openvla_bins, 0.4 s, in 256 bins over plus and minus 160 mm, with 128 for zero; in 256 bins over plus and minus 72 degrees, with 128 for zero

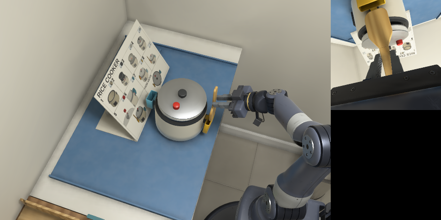R 190 -32 1290, -77 -3 64, -42 77 -47, 22. Base. Camera 2199, 0 -53 -85

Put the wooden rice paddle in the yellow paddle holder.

128 127 129 128 128 128 1 128 127 128
